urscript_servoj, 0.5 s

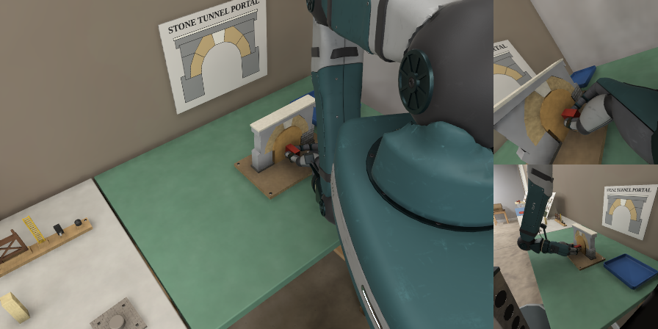R joints 88 94 114 -100 80, 112 -431 40, 62 -71 -33, -76 -64 -4, 6, tips 15 31 124, 16 59 125, 6 44 70. Torso joints 869. Base. Camera 255 247 655, -3 -73 -69, -99 9 -5
servoj([1.5338, 1.6346, 1.9844, -1.7524, 1.3956])
rq_move(240)
set_thumb([0.015, 0.031, 0.124])
set_index([0.016, 0.059, 0.125])
set_middle([0.006, 0.044, 0.070])
set_torso([0.869])
set_base([0.000, 0.000, 0.0000])

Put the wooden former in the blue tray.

servoj([1.5487, 1.6462, 2.0011, -1.7808, 1.3945])
rq_move(255)
set_thumb([0.015, 0.033, 0.124])
set_index([0.016, 0.057, 0.125])
set_middle([0.006, 0.044, 0.069])
set_base([0.000, 0.000, 0.0001])
